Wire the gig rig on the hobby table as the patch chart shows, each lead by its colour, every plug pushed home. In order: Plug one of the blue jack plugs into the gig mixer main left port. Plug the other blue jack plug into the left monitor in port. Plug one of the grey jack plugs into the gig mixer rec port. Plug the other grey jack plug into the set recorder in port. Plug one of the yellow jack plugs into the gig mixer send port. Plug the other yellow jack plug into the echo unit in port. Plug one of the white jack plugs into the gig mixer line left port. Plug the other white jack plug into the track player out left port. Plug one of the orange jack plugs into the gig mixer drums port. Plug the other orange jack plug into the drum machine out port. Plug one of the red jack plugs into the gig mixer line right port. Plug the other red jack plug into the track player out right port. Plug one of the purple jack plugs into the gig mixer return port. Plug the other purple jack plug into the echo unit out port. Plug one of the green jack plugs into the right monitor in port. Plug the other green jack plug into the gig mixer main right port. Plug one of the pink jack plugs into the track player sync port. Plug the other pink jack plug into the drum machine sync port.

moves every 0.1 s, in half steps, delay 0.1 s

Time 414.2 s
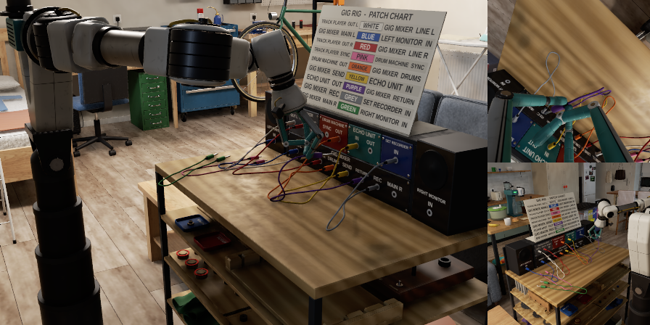C518 R542607579529595509437512576028t500490676i463478623m494504674e485528488

R584518581501474502500
R569530568502476499500
R556532552502482499500
R550528540
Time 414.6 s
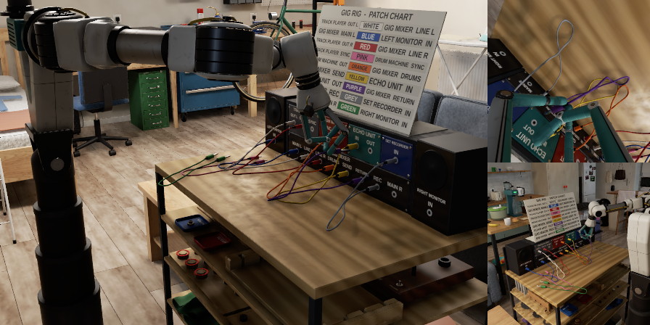C518 R555612592526596514426510566028t500490676i463478623m494504674e492530501

R549518534
R549512531e525462553
R543508527
R535500520
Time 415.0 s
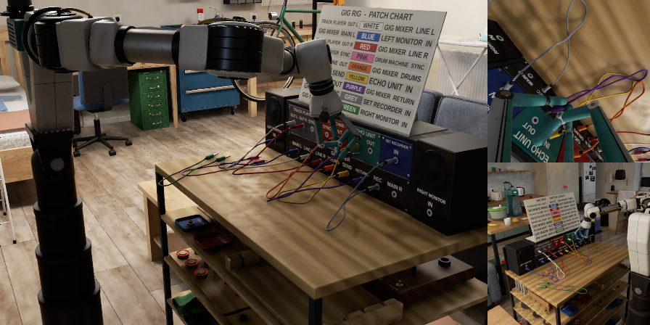C518 R564615597526596514425510565028t500490676i463478623m494504674e496527509

R522498513
hold
hold
hold
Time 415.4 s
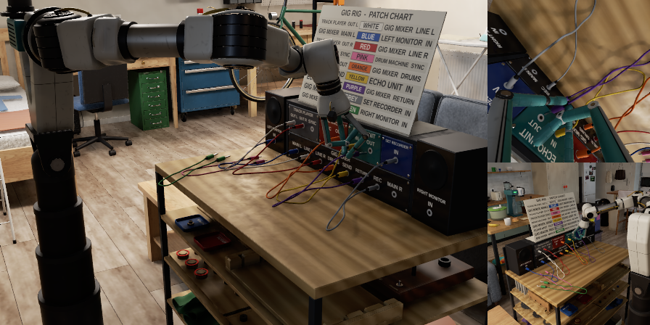C518 R566615598526595514425511566028t500490676i463478623m494504674e497525512

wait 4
R501498502501498497500
R504498503502494495500
R506498504501494493500
R509496504501494493500
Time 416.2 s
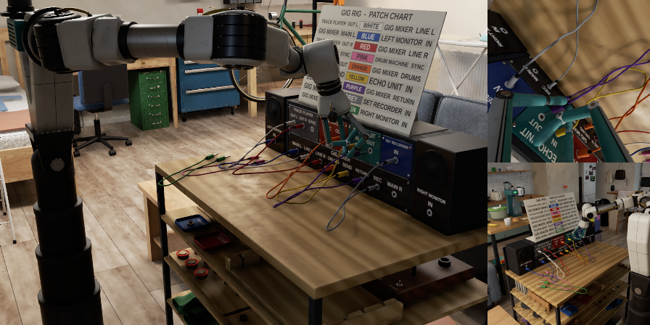C518 R567615598528595515424512564028t500490676i463478623m494504674e497526512

R510496506
R508496507500496496500
R508496507
R508496507
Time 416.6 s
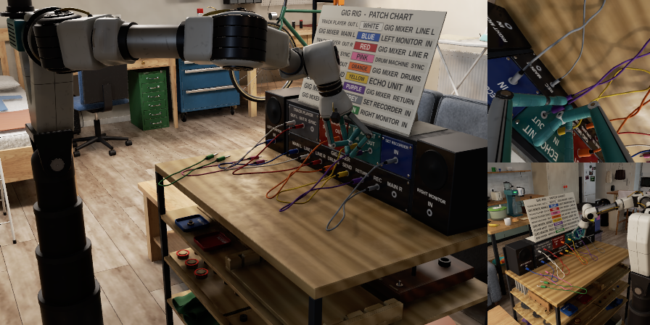C518 R569615599530594516423514562028t500490676i463478623m494504674e497526512

R507496505
R505498504
R502498504
hold
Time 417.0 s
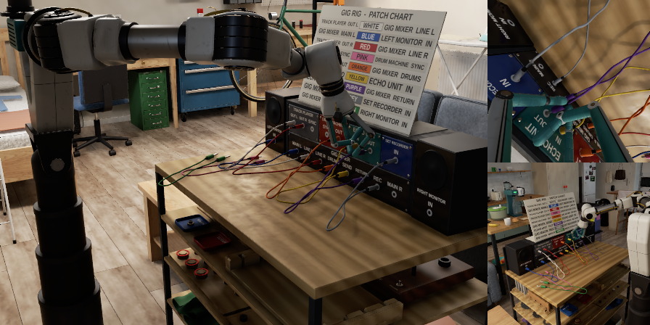C518 R570615600530594516423514562028t500490676i463478623m494504674e498526513

hold
hold
R499496503
R502496504
R505496506
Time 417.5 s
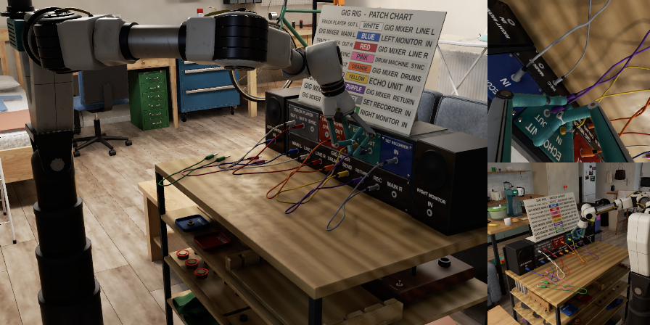C518 R571615600530594516423514562028t500490676i463478623m494504674e498526514

R509496509
R512496510
R514496511
R515496512
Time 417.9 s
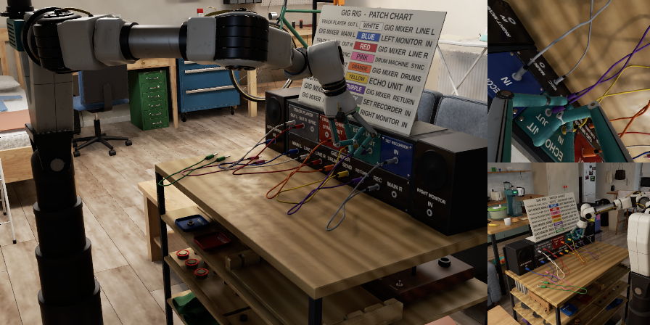C518 R572615601530594516423514562027t500491675i463478623m494505673e498527516

R514498511t500502500
R514494511
R515494512
R516494514500500500500t500500501
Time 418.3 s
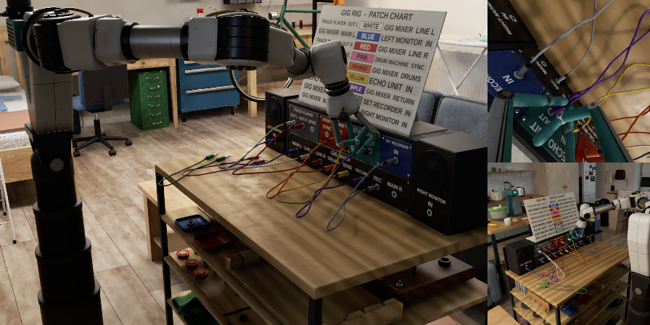C518 R574615601530594516423514562027t500492675i463478623m496506673e499527518

R519494515m500494499
R516496514
R513496512
hold
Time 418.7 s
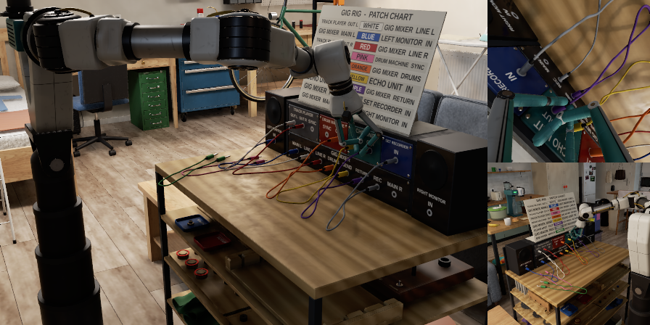C518 R576615603530594516423514563027t500491676i463478623m495506673e500527520

R506496508
R503496505
R497496504
R494496501
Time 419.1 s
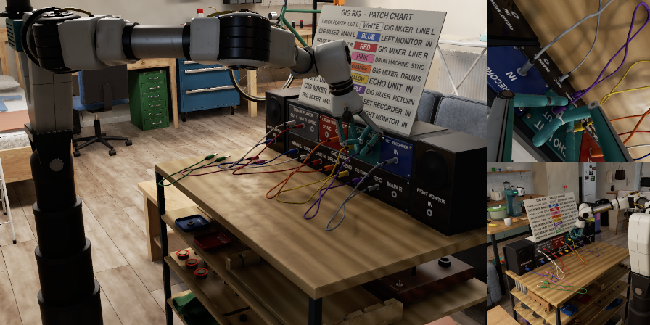C518 R576615603530594516423514563027t500492676i463478623m495506673e500527520

R490496498
hold
R493496499
hold
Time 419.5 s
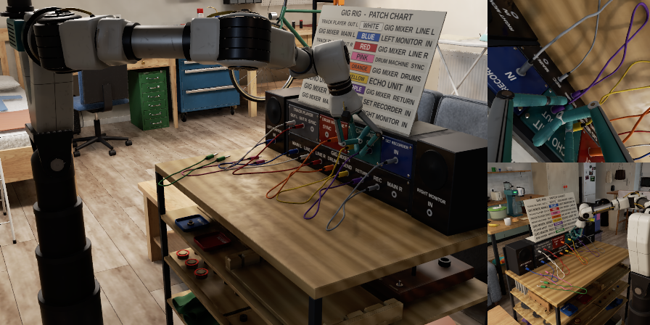C518 R575615603530594516423514562028t500490677i463478623m494504674e499527518

Rm503497498
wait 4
R495496498
hold
hold
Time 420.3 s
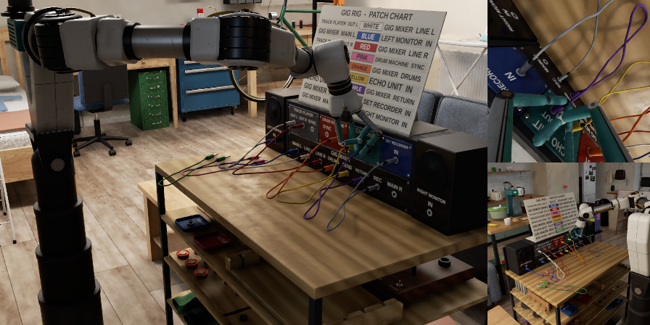C518 R575615602530594516423514562028t500490677i463478623m494504674e499527518

hold
hold
Rt500507489i536521542m504497492
Rt500501489i541524543m499500491
R495496498t500496488i543525533m494503490
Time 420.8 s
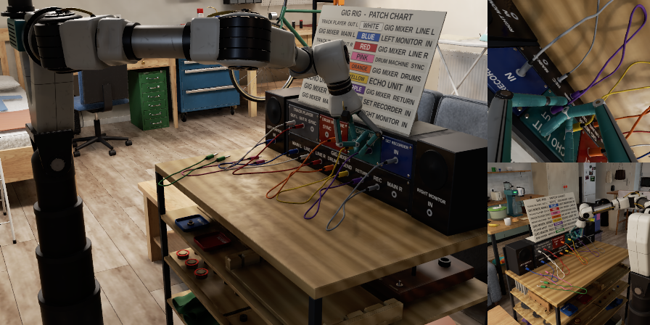C518 R575615602530594516423514562005t500491668i493496660m493506668e499527518

R493490499t500493494i521512509m492502493
R490488498t500497500i514508506m496501500
R485484497e497490490
R472474489t500500504m500500504
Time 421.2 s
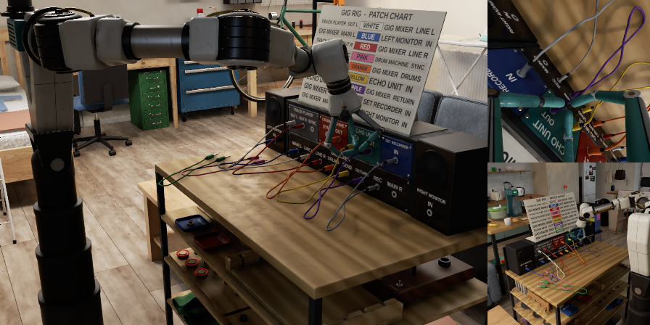C518 R574613602530594516423514562016t500486666i512507668m487508666e499526517

R459466481
R446466465499504503500
R441476450499510507500
R438500426498520514500
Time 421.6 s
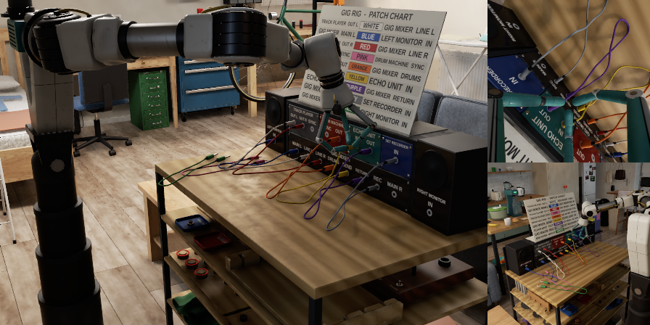C518 R567609597529594515424513564016t500486668i512507668m487507668e496524509

R440524409498528519500e471506434
R446542395497534521500
R454552389497538524500
R460562395495538525500
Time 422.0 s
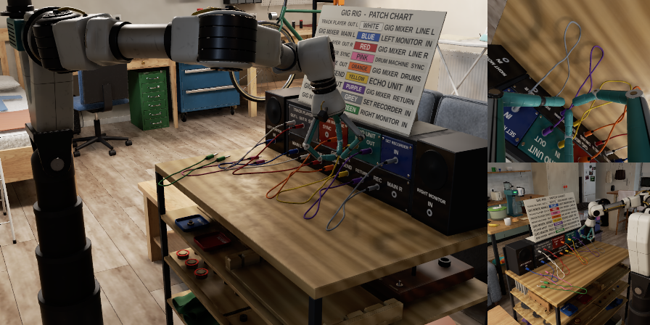C518 R557616578520598509437505578016t500486668i512507668m487507668e491525499

R465568405497536524500
R471562425497530520500
R477550447497522515500
R485528470
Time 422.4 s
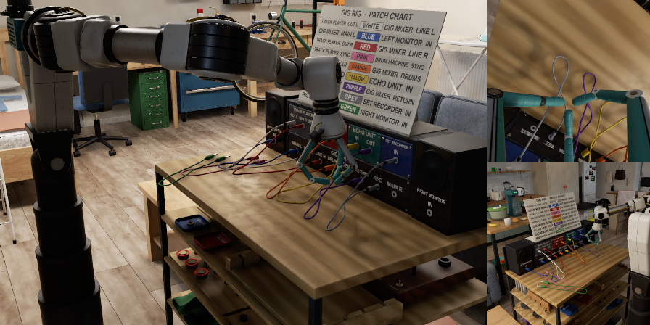C518 R553625567511599506449501586016t500486668i512507668m487507668e488529494

R491514487498506505500
hold
R497498499500502500500
hold
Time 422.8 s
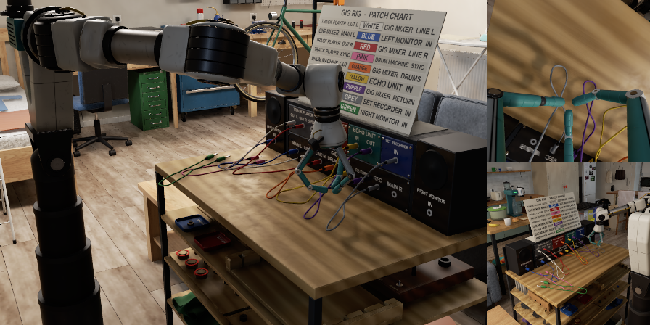C518 R552627565509599505452500588016t500486668i512507668m487507668e488529493

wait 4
R499498503
hold
hold
hold
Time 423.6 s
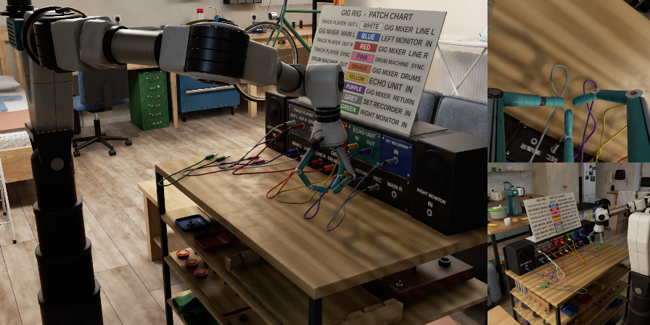C518 R552628565509599505452500588016t500486668i512507668m487507668e488529494

R496496502
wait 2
Rt500505504i494496503m506496503
hold
Rt500505504i493496503m507496503
Rt500505504i493497503m507497503
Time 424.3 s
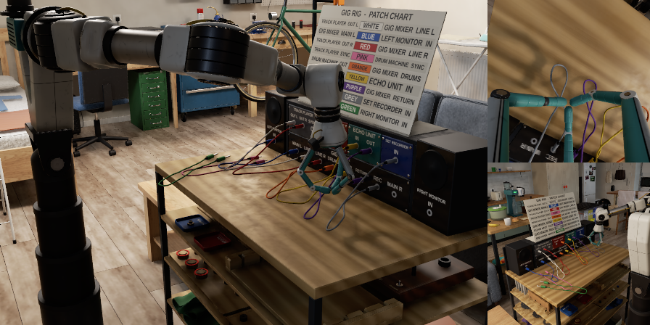C518 R552627565509599505452500588002t500491673i506503671m494503672e488529494

Rt500505504i493497503m507497503
Rt500505504i493496503m507496503
Rt500505504i493496503m507496503
Rt500506503i493496502m507496502
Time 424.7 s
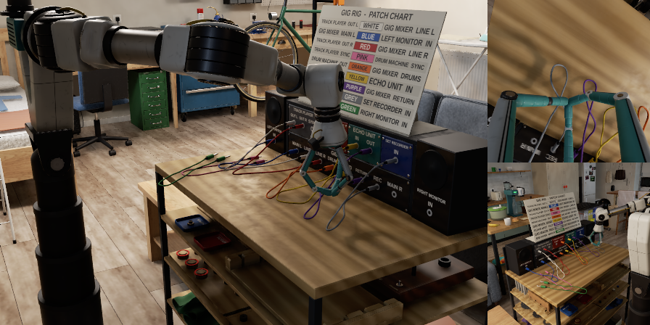C518 R552627565509599505452500588000t500493680i504502679m495502679e488529494

Rt500506503i493497502m507497502
Rt500506503i493497502m507497502
Rt500506503i493496502m507496502
Rt500506503i493496502m507496502
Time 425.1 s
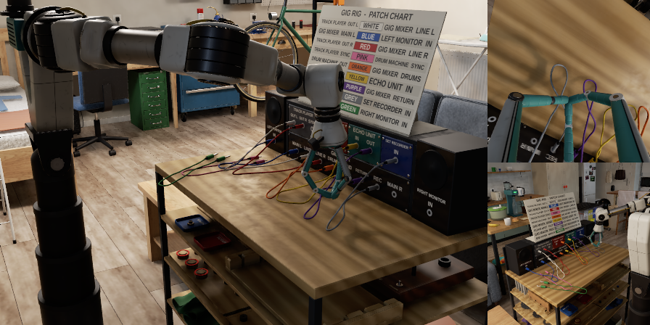C518 R552627565509599505452500588000t500494687i504502686m495503686e488529494

Rt500506503i493496502m507496502
Rt500506503i493496502m507496502
R496502502t500506502i494497502m506496502
R496512502t500503503i496498503m504498503
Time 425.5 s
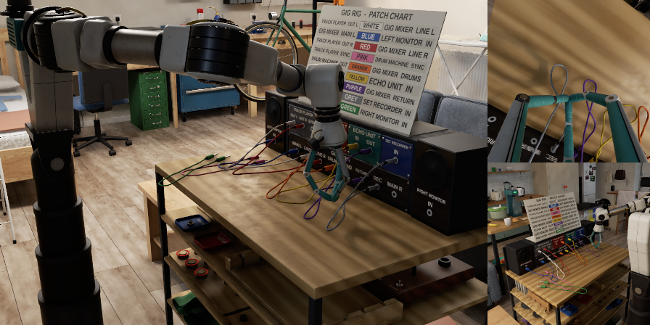C518 R552628565509599505452500588000t500494694i505503693m495503693e488529494

R496526500t500500503i498499503m502499503
R497542499t500498504i500500503m501500503
R498548496t500498503i502501503m499501503e508510512
R503548492i502501503m498501503
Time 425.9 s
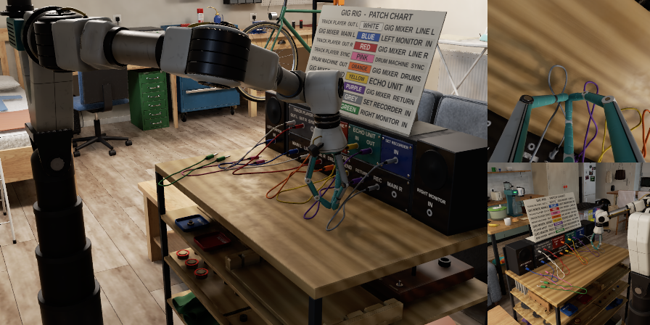C518 R552635565509600505452500588003t500492699i507504698m494504698e489531495

R510536484
R518520469
R523508457
R528502450
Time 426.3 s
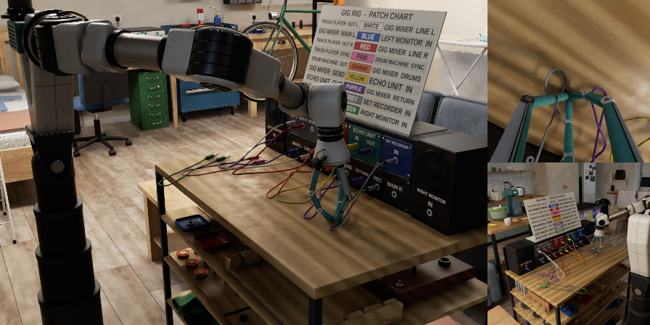C518 R555638561509599505452500588004t500492699i507504699m492504699e489532495

R530498449
R530498449
R529498447
R531498446
